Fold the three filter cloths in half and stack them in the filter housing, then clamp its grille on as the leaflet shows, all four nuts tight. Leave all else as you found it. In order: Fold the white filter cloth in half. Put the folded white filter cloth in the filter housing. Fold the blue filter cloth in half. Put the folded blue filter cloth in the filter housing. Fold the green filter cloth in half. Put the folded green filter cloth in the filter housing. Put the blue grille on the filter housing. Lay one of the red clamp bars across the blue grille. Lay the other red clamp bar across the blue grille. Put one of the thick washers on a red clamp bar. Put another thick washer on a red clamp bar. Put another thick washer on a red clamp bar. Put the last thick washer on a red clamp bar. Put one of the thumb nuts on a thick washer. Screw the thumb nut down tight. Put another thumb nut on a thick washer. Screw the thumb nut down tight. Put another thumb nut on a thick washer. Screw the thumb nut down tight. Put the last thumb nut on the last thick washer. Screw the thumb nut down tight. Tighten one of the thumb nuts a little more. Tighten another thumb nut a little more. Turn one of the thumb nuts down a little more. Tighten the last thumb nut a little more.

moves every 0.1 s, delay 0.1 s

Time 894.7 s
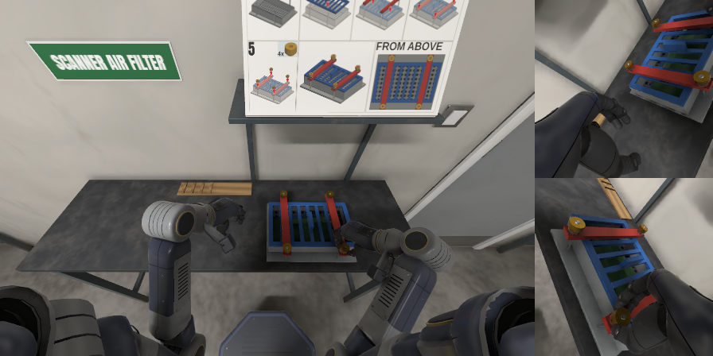C549 R559652309500600500444500583017t513529624i523560625m505563625r490543556l478542551e536638238 L472633316500600500450500413042t516482624i524425625m506424625r490460566l479461559e453640245 E500549

R501499500501510499500
R501499501501509500500
R501499501500509500500
R501499501500509499500e486496499
R501499501500509499500t509532486
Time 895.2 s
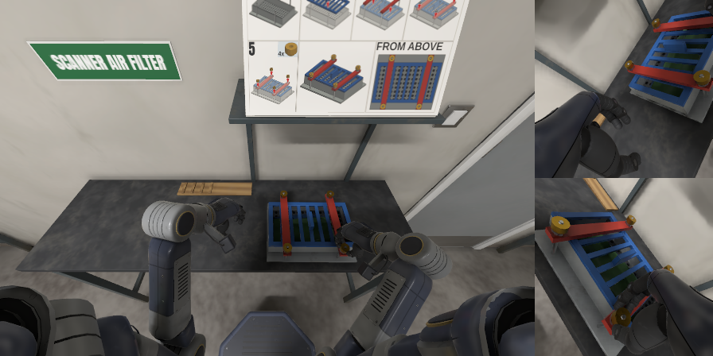C549 R559652309500600499458500591017t512529624i524560625m505563625r490543556l478542551e529636236 L472633316500600500450500413042t516482624i524425625m506424625r490460566l479461559e453640245 E500549

R501499501500510500500
R500499501501510500500
R500499500501509500500
R500499500500509499500
R501499501500509499500
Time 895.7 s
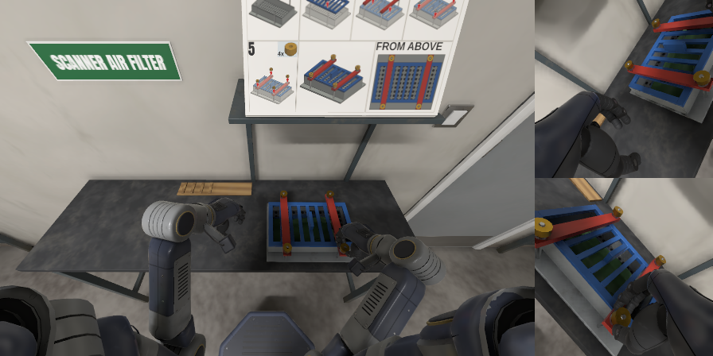C549 R559652309500600500473500596017t512529623i524560625m505563624r490543556l478542551e522633234 L472633316500600500450500413042t516482624i524425625m506424625r490460566l479461559e453640245 E500549

R501499501500506500500
hold
Rt511533487
hold
hold
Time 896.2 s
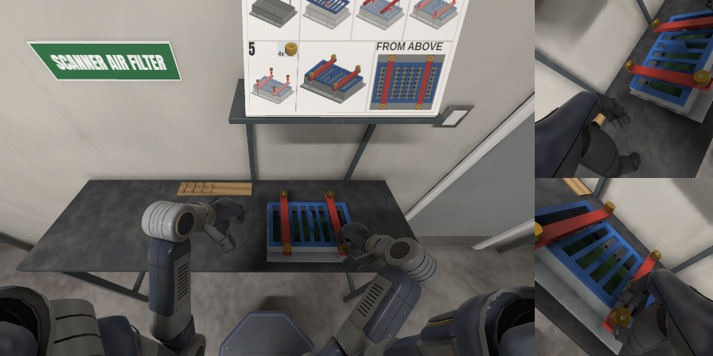C549 R559652309500600499479501598017t512529624i524560625m505563624r490543556l478542551e521632234 L472633316500600500450500413042t516482624i524425625m506424625r490460566l479461559e453640245 E500549

R500499500501504499500t511533486i497484493
R500499500501508499500
R500499501500510500500
R501499501500510500500
R501499500500509500500
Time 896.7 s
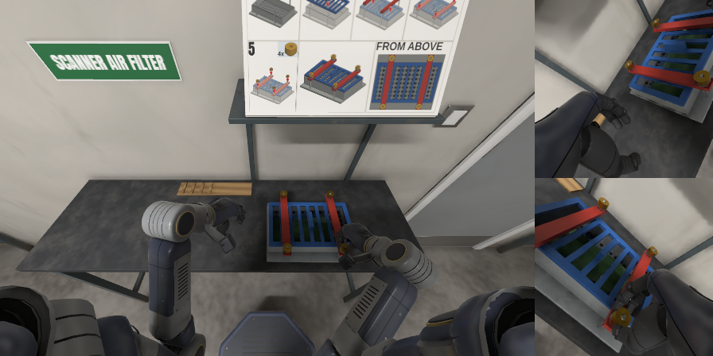C549 R559652309500600500488500599017t512529624i525559625m505562624r490543556l478542551e518631232 L472633316500600500450500413042t516482624i524425625m506424625r490460566l479461559e453640245 E500549

R501499501500509500500
R500499501500510500500
R500499500501510500500e485491498
R501499501501510500500t513533486
R501499501500509499500
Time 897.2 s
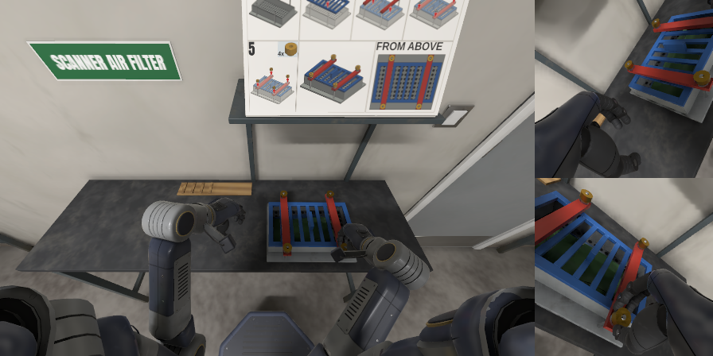C549 R559652309500600500504500600016t512529624i525558625m505562624r490543556l478542551e512627231 L472633316500600500450500413042t516482624i524425625m506424625r490460566l479461559e453640245 E500549

R501499501500507499500
R501499500501505500500
R501499500501504500500
R501499501500504500500
R501499501500504500500
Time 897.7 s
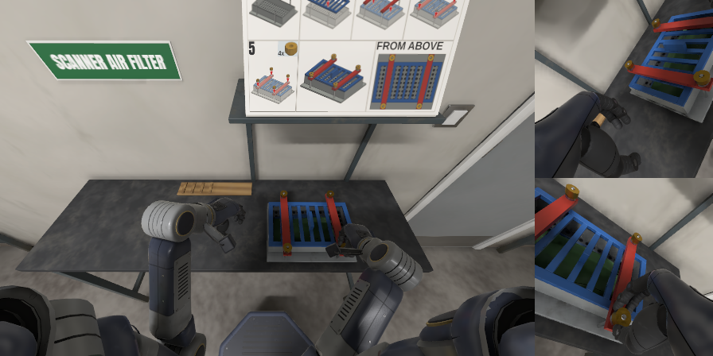C549 R559652309500600500514500599016t512529624i525558625m505562624r490543556l478542551e509624230 L472633316500600500450500413042t516482624i524425625m506424625r490460566l479461559e453640245 E500549

R501499500500504500500
R501499500501506500500t514533486
R501499501501509500500i496484494
R501499501500510500500
R501499501500509500500t515534485e488490502
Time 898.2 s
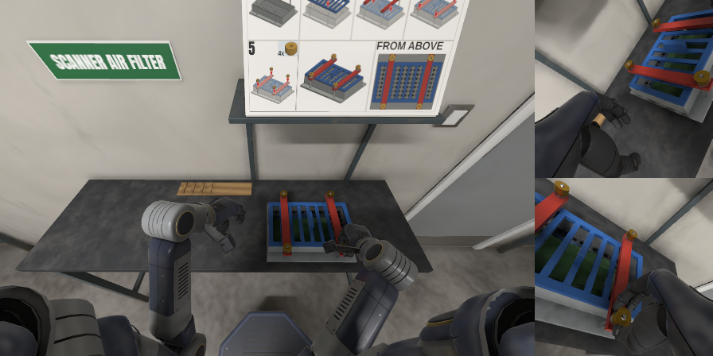C549 R559652309500600500525500597016t512528624i525558625m505562624r490543556l478542551e505622229 L472633316500600500450500413042t516482624i524425625m506424625r490460566l479461559e453640245 E500549

R501499500500506500500
hold
hold
hold
R501500499500500500500
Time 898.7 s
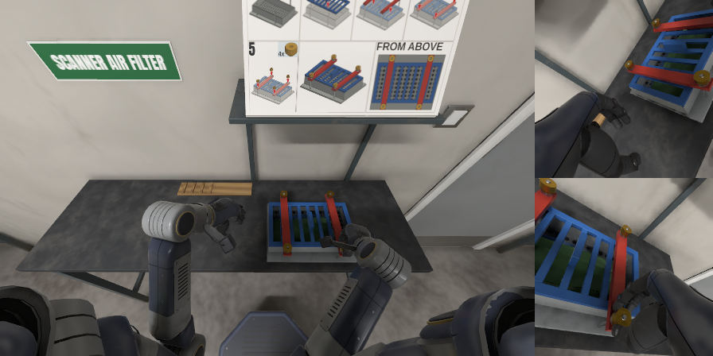C549 R559652309500600499530501595017t513528624i525558625m505563624r490543556l478542551e503620230 L472633316500600500450500413042t516482624i524425625m506424625r490460566l479461559e453640245 E500549

hold
hold
hold
R500500499500500500500
hold
Rt515534485i496484492
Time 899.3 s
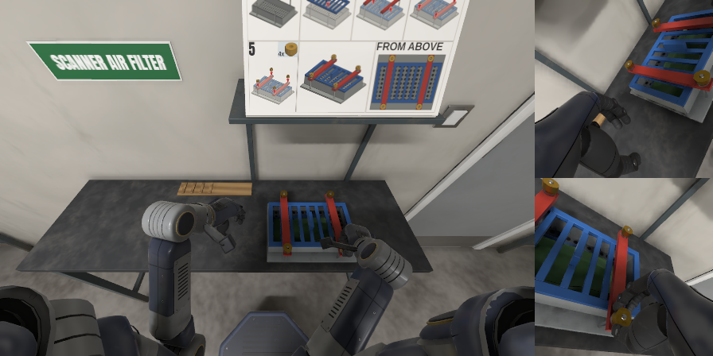C549 R559652309500600499528501596017t514529624i525558625m505563624r490543556l478542551e504620229 L472633316500600500450500413042t516482624i524425625m506424625r490460566l479461559e453640245 E500549

hold
Rt511525491i497488495m500490496
Rt503507498i499496499m500497499
Rt500499500i500501501m500501500
Rt500498500i500502500m500502500
Rt501497500i500504500m500503500
Rt501497500i500505500m500504500r500500501
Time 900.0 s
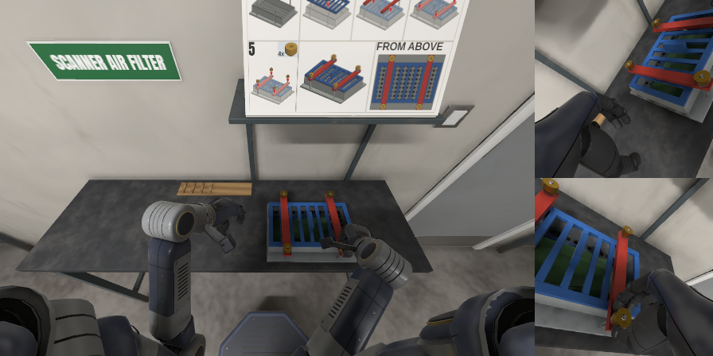C549 R559652309500600499529501596021t513526624i525560626m505565625r490543556l478542551e504620229 L472633316500600500450500413042t516482624i524425625m506424625r490460566l479461559e453640245 E500549

Rt502493500i501514500m500509500r500499502l500500503
Rt501495500i499511500m501506500r500498506l501498505
Rt501498501i499506500r500499504l501498506
Rt501500500i498501500r500499506l500499503
Rm500500501r500499505l500500502
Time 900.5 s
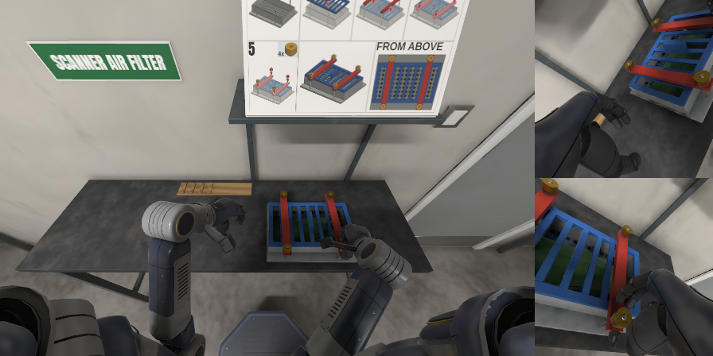C549 R559652309500600499529501596038t514520624i525573625m506573625r490541561l479540556e503620229 L472633315500600500450500413042t516482624i524425625m506424625r490460566l479461559e453640245 E500549

Rl500500502
Rr500500502
hold
Rl500499501
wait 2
R501500499500502500500l501500500
hold
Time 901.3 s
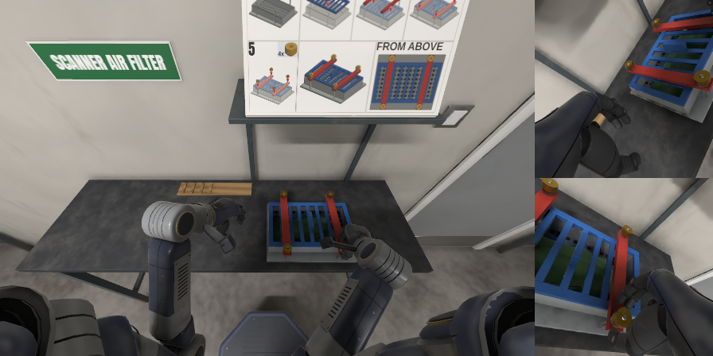C549 R559652309500600499529501596037t515520624i523573625m506573626r490540566l478539559e503620229 L472633315500600500450500413042t516482624i524425625m506424625r490460566l479461559e453640245 E500549

R501500499501501500500
hold
hold
R500499499500499500500
R501499500500493500500
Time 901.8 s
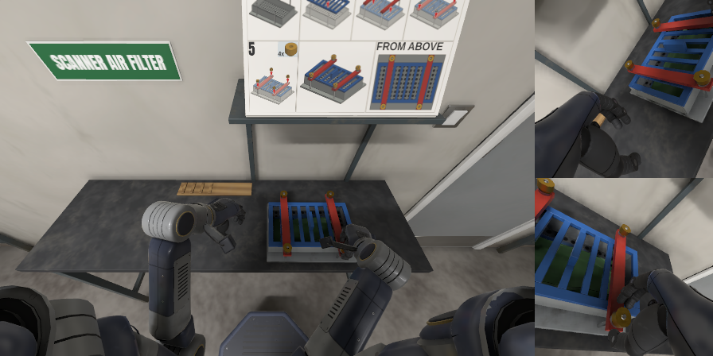C549 R559652309500600500531500595037t515520624i523573625m506573626r490540566l479539559e503619229 L472633315500600500450500413042t516482624i524425625m506424625r490460566l479461559e453640245 E500549

R501498501500486499500
R501499500500483500500
R501500499500483500500
R500500499500483500500
R500499498500483500500e519513508
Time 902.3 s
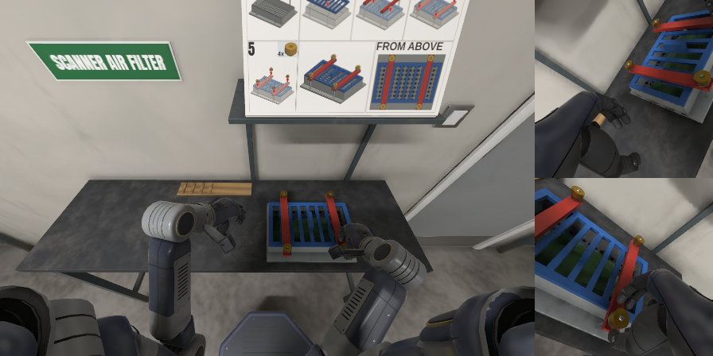C549 R559652309501600500502500600037t515520624i523573625m506573626r490540566l479539559e514628230 L472633315500600500450500413042t516482624i524425625m506424625r490460566l479461559e453640245 E500549

R500499498500483500500
R500500499500483501500
R501500499500483501500
R501499499500483500500
R500499499500483500500
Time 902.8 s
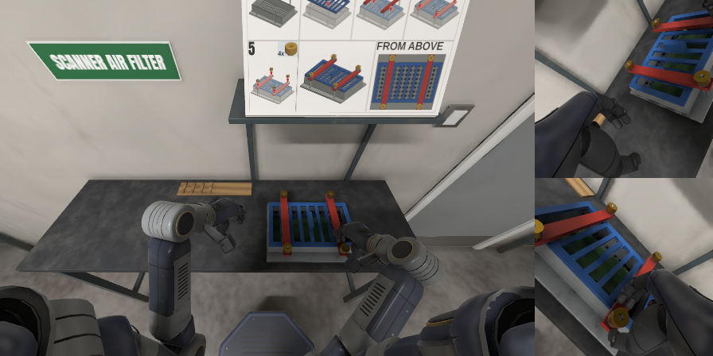C549 R559652309500600500473500596037t515520624i523573625m506573626r490540566l479539559e523633234 L472633315500600500450500413042t516482624i524425625m506424625r490460566l479461559e453640245 E500549

R500500499500482500500
R500500499500483500500
R500499498500484501500
R500499498500490501500
hold
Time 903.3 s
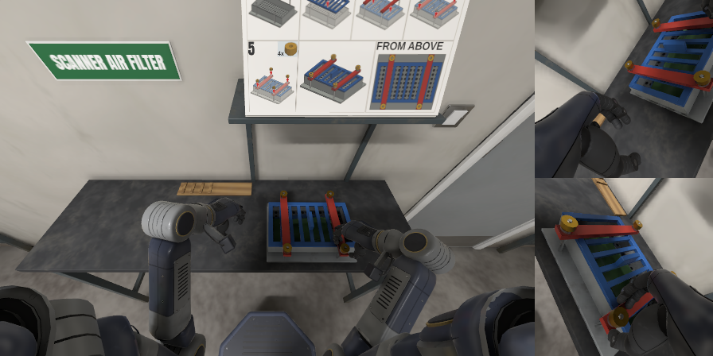C549 R559651309500600500444500583037t515520624i523573625m506573626r490540566l479539559e536638237 L472633315500600500450500413042t516482624i524425625m506424625r490460566l479461559e453640245 E500549

hold
hold
hold
R499500499t500504501i500495500m500494500
R499501499
Rt500504500i500495500m500494500
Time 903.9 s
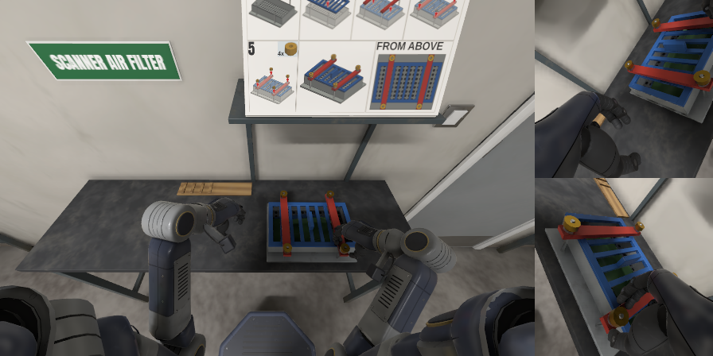C549 R559651309500600500444500583033t515522625i523570625m506570626r490540566l479539559e537638237 L472633315500600500450500413042t516482624i524425625m506424625r490460566l479461559e453640245 E500549

Rt500506500i500495500m500494500
Rt500506500i500495500m500494500
Rt500505500i500495500m501494500
Rt500500499i500495500m501494500
Rt500508498i500497499m500496498
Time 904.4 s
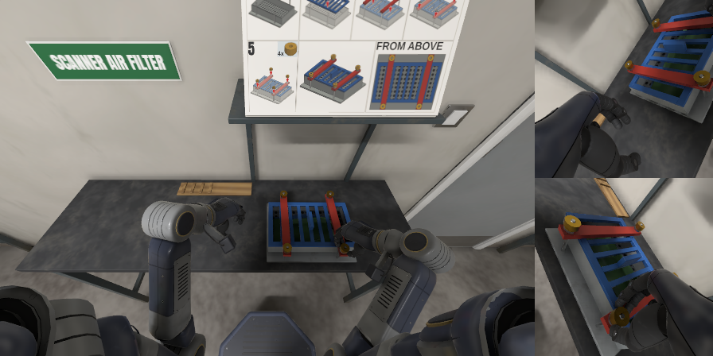C549 R559652309500600500444500583021t515527625i524564626m506563626r490540566l479539559e537638237 L472633315500600500450500413042t516482624i524425625m506424625r490460566l479461559e453640245 E500549

Rt502522493i499492497m499491495r500500498l500500498
R500500498t503534487i498487494m499486492r500500497
Rt504536485i498485494m499485492r500500497l501500497
Rt504534486i497484494m499484492r500500497
Rr500500497l501501498
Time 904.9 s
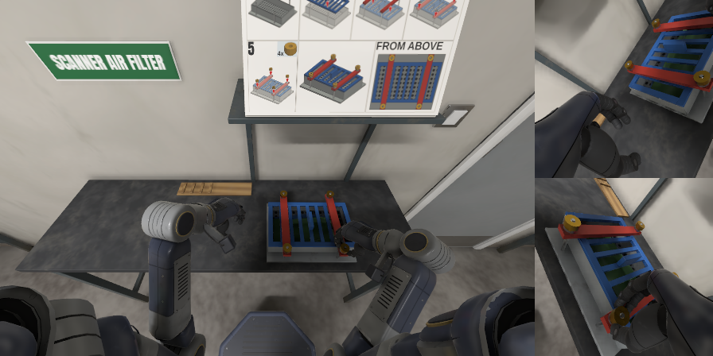C549 R559652309500600500444500583017t515529624i524563625m506561625r490540563l479539557e536638237 L472633315500600500450500413042t516482624i524425625m506424625r490460566l479461559e452640245 E500549

Rr500500497l500500498
R499499499r500500497l500500498
hold
Rr500501497l500501498
R499499499501504500500
R499499499501508500500
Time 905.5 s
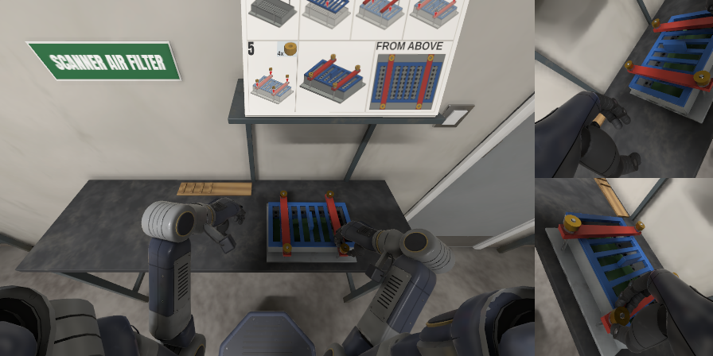C549 R559652309500600500444500583018t515529624i523563625m506561625r490540559l479540553e536638237 L472633315500600500450500413042t516482624i524425625m506424625r490460566l479461559e452640245 E500549

R499499499500509500500r499501499l500501499
R499499499500509500500e486496499
R500499499500509500500
R500499499500510499500t508534486r500502499l500500499
R500499499500510499500
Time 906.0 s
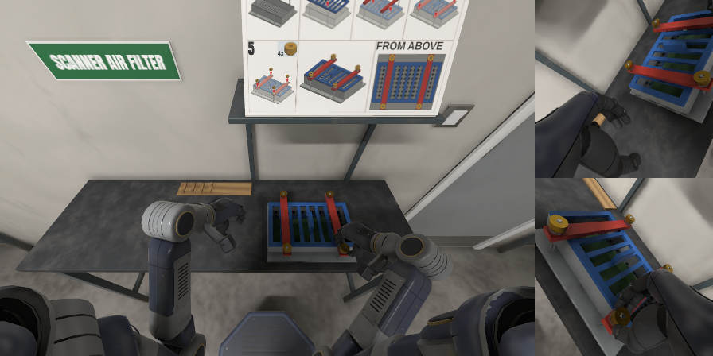C549 R559652309500600500457500591017t512529624i523562625m506561625r490541557l478542552e529636236 L472633315500600500450500413042t516482624i524425625m506424625r490460566l479461559e453640245 E500549

R500499499500509500500
R500499499500509500500
R500499499500509500500t511534486
R500499499500506500500
Rt513534486
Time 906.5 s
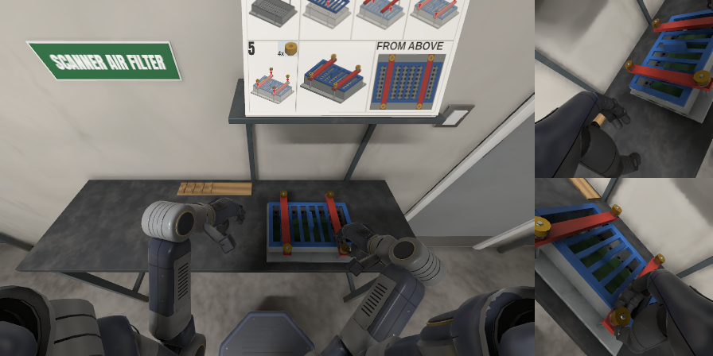C549 R559652309500600500474500597017t509529624i523561625m506562625r490543556l478541551e523633234 L472633315500600500450500413042t516482624i524425625m506424625r490460566l479461559e453640245 E500549

hold
Rt515534486
hold
R500499499500503500500
R500499499500506500500
R500499499500507500500t515534485m499482491
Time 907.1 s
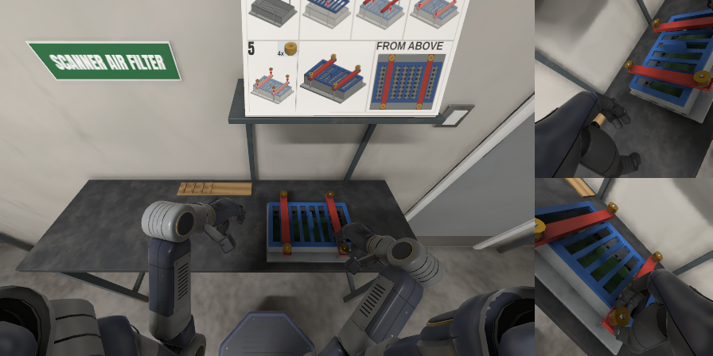C549 R559652309500600500477500597017t510529624i523561625m506562625r490543556l478541551e522633234 L472633315500600500450500413042t516482624i524425625m506424625r490460566l479461559e453640245 E500549

R500499499500507500500
R500499499500507500500t516534485
R499499499500507500500e489493499
R499499499500506500500
R498499499500506500500t517534485i497484494m501485493
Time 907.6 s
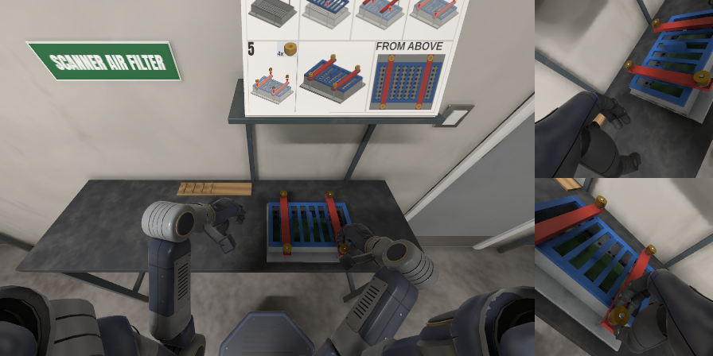C549 R559652309500600500488500599015t511530624i524562625m504559624r490543556l478541551e518631232 L472633315500600500450500413042t516482624i524425625m506424625r490460566l479461559e452640245 E500549

hold
Ri497482493m500488494
hold
hold
R499499499500500500500
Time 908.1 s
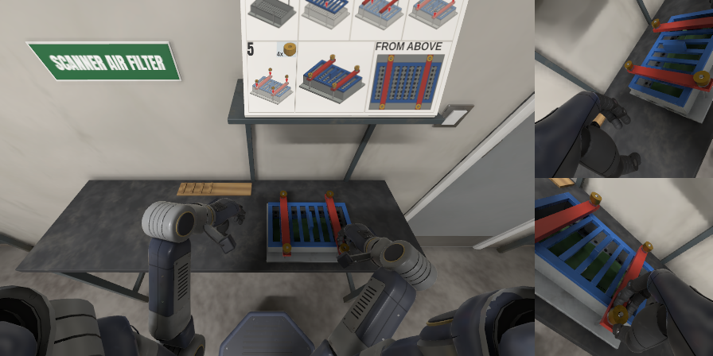C549 R560652309501600500492500600014t512530624i526563625m504557624r490543556l478541551e516630232 L472633315500600500450500413042t516482624i524425625m506424625r490460566l479461559e452640245 E500549

Rt516534484i495481492m501490495
hold
hold
Rt510521493i496487496m500495498
Rt502504499i499497499m500499499
Rt500499500i500501500m500501500
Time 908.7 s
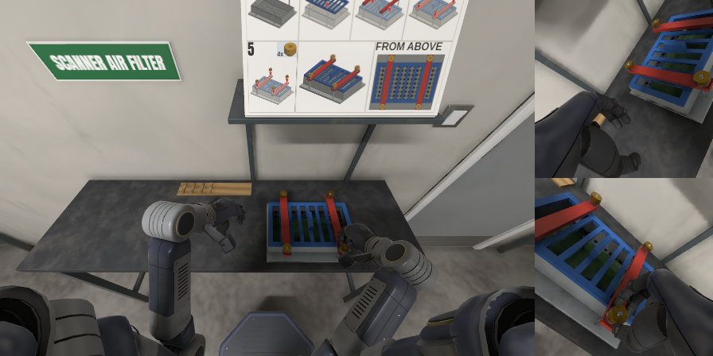C549 R560652309501600500492500600015t513530624i525564625m505556624r490543556l478541551e516630232 L472633316500600500450500413042t516482624i524425625m506424625r490460566l479461559e452640245 E500549

Rt500498500i501502500m500502500
Rt501497500i500503500m500503500
Rt502495500i500506500m500508501r500499501l500499501
Rt503490500i499508500m500516501r500499502
R499500499t502492500i499505500m501517501r500498506l501498505
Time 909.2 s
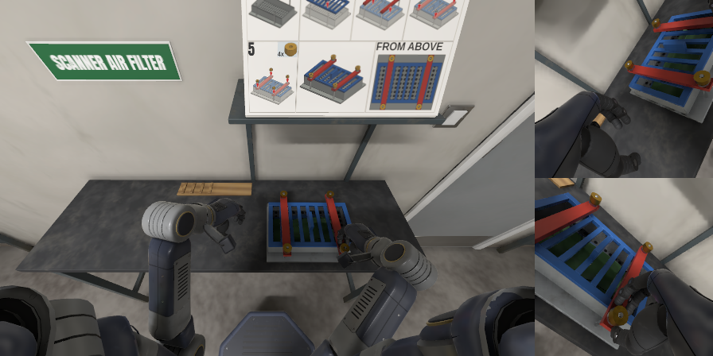C549 R560652309501600500492500600031t514522624i526571625m505567625r490542557l478541552e516630232 L472633315500600500450500413042t516482624i524425625m506424625r490460566l479461559e452640245 E500549

Rt501497500i499502500m501508501r500499504l501499504
Ri499501500m501501500
Rr500498503l500500502
Ri499500500r500498503
Rm500499500r500499503l500500502
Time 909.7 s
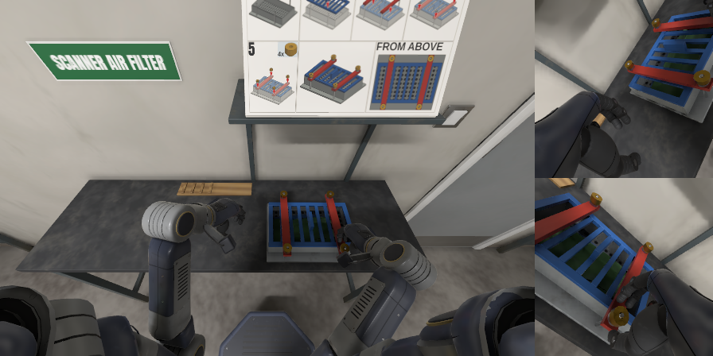C549 R560652309501600500492500600040t515519624i524574625m506575625r490539563l478539557e516630232 L472633315500600500450500413042t516482624i524425625m506424625r490460566l479461559e452640245 E500549

Rr500500502
Rl501500502
R500500499500498500500r500501501
R498499499500492500500r500501501
R497499499501487501500l500500501
R498500499501485501500
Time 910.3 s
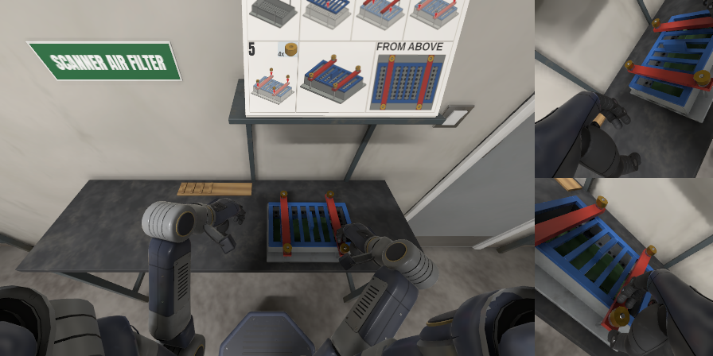C549 R559652309500600500482500598039t515519624i524574625m506574625r490540566l479539559e520632233 L472633315500600500450500413042t516482624i524425625m506424625r490460566l479461559e453640245 E500549

R498500499500485500500
R499500499500485500500
R499499499500484501500
R499499499500484501500
R500500499500487500500
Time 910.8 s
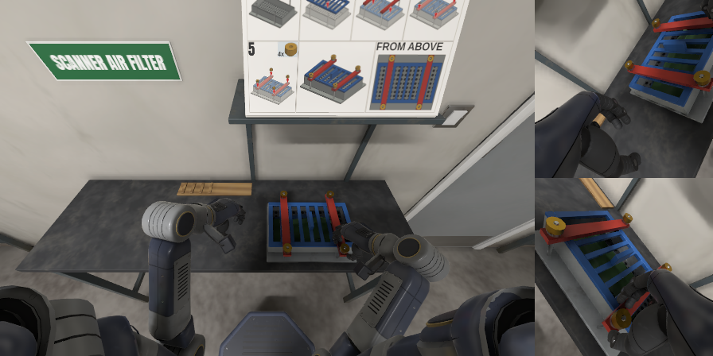C549 R558652309500600500454500589039t515519624i524574625m506574625r490540566l479539560e531636236 L472633315500600500450500413042t516482624i524425625m506424625r490460566l479461559e452640245 E500549

R500500498
hold
hold
R499499499500500500500
R500500499t500505500i500495500m500496500
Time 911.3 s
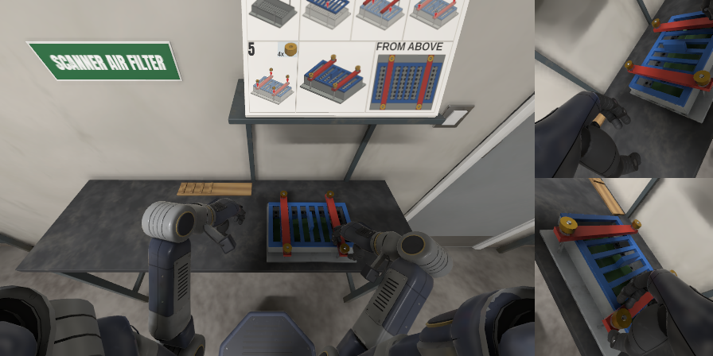C549 R558652309500600500449500586039t515519624i524574625m506574625r490540566l479539560e533637236 L472633315500600500450500413042t516482624i524425625m506424625r490460566l479461559e452640245 E500549

R501500499
R501500499i500495500m500496500
Rt500504500i500495500m500496500
Ri500495500m500496500
Rt500504500i500495500m500496500
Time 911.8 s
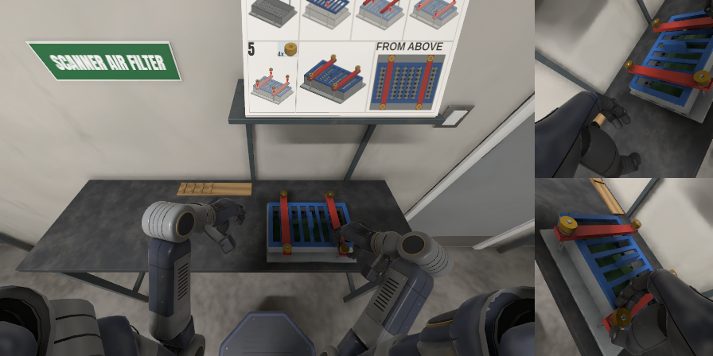C549 R558652308500600500449500586026t515525624i524565625m506567625r490540566l479539560e533637236 L472633315500600500450500413042t516482624i524425625m506424625r490460566l479461559e452640245 E500549

Rt500499500i500495500m500496500
Ri500495500m500496500
Rt500504499i500498499m500499499
Rt501517496i499493497m500494497r500500498l500500498
Rt503529491i498488495m500488495r500500497
Rt504533487i497485494m500485494r500500497l501500497
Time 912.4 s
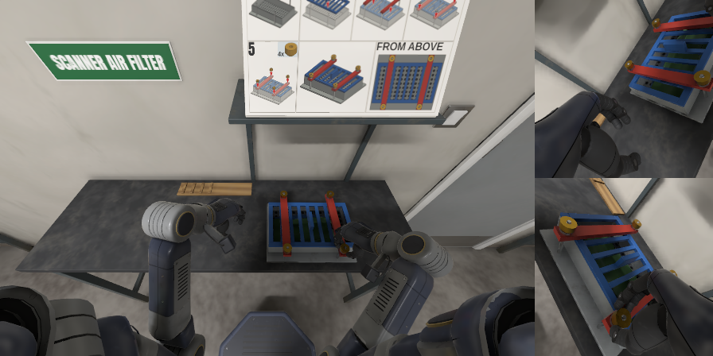C549 R559652308500600500449500586020t515527624i524561625m506564624r490540565l478539558e533637236 L472633315500600500450500413042t516482624i524425625m506424625r490460566l479461559e452640244 E500549

Ri497485494r500500497
Rt504532487i497484494m499484493r500500497l501501498
Rr500500497l501501498
Rr500500497l500500498
Rl500500498
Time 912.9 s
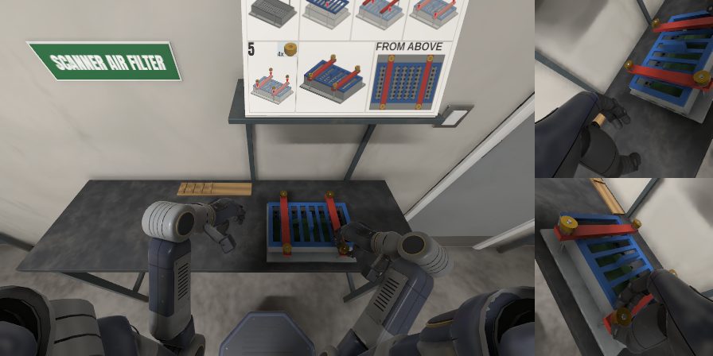C549 R558652309500600500449500586018t515529624i524560625m506563625r490540561l479540555e533637236 L472633316500600500450500413042t516482624i524425625m506424625r490460566l479461559e452640245 E500549

R500499500500501500500r500501497l500500498
R500499500500505500500
R500499500500508500500l500501498
R500499500501508500500
R500499500501509500500r499501499e485495499
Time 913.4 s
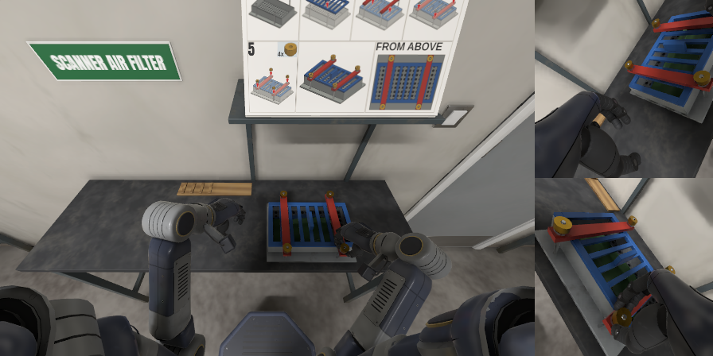C549 R558652309499600500456500590018t513528624i524559625m506563625r490541557l478541552e530636236 L472633316500600500450500413042t516482624i524425625m506424625r490460566l479461559e452640245 E500549

R500499500500509500500
R501499500500509500500t508533487r499501499l500501499
R501499500500509499500
R501499500500509499500
R502499500501509499500
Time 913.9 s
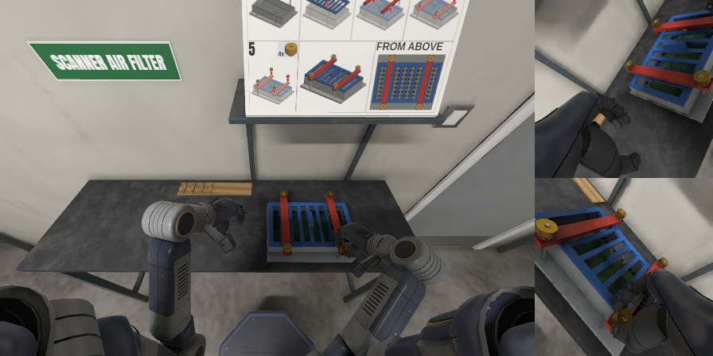C549 R558652309499600500469500595015t517530624i524557624m506564625r490542556l478542551e525634234 L472633316500600500450500413042t516482624i524425625m506424625r490460566l479461559e453640245 E500549

R503499500501510500500
R503499500500510500500t502530487i498489496m499483492r500501500
R503499500500508499500
hold
Ri498492496
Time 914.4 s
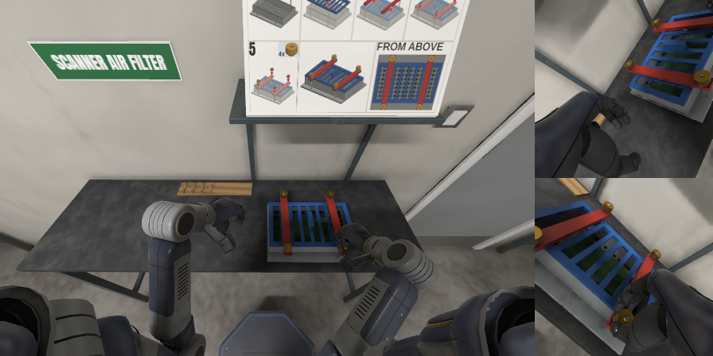C549 R558652309499600500483500599013t516531624i524555624m505564625r490543556l478542551e519631232 L473633316500600500450500413042t516482624i524425625m506424625r490460566l479461559e453640245 E500549

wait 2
R504496500t501519493i499495498m500489495
R504494500t500503499i500499500m500498499
R504491501t500499500i500501500m500501500e503502504
R504489500t500498500i500502500m500502500e504502505
R503489499t500498500i500503500m500504500e507504504
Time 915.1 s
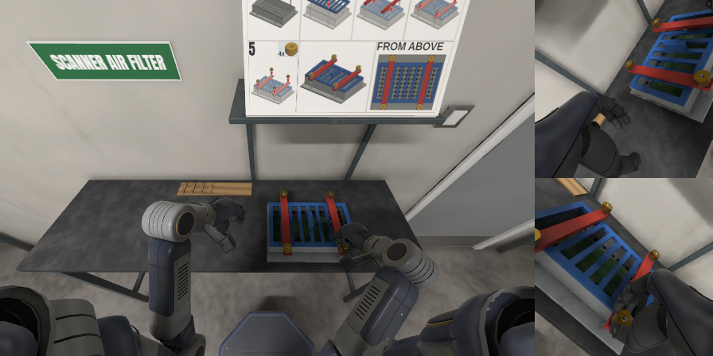C549 R558650309499600500483500599018t517527624i524557624m505565625r490543556l478542550e520632233 L472633316500600500450500413042t516482624i524425625m506424625r490460566l479461559e453640245 E500549

R502490499500501500500t499495499i500508500m500506500r500499501l500499501
R501491499t499489500i500517501m500512500r500499502l501497503
R500491498i500515501m501508500r500498506l500499504
R500491498r500499504l501498504
R500491499i500504500l501499505
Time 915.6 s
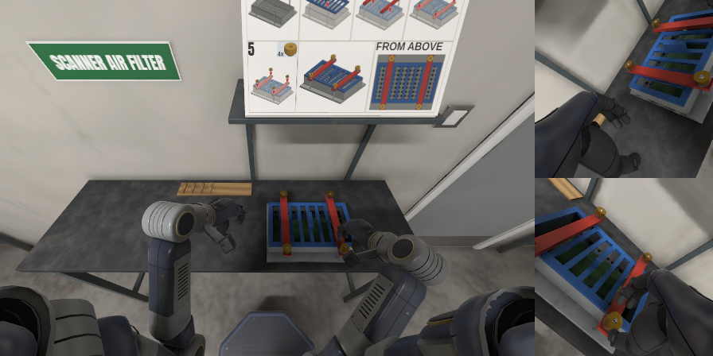C549 R558645309500600500484500599040t515519624i524573625m505576625r490541559l478540553e523633234 L472633315500600500450500413042t516482624i524425625m506424625r490460566l479461559e452640245 E500549

R500494499r500500502
Rl500501503
Rr500500502l500500502
Rr500500502
R502499499500499500500t500496500i500505500m500505500r500500502
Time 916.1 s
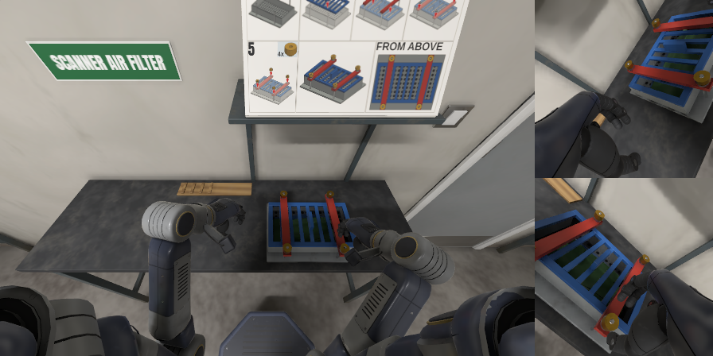C549 R558643309500600500484500599045t515516624i524576625m506577625r490541564l478539559e526635235 L472633315500600500450500413042t516482624i524425625m506424625r490460566l479461559e452640245 E500549

R510496500500496500500t500488500i500513500m500513500r500500502
R519492501500492500500
R524491501500490500500
R524491500500490500500
R523491500500490500500
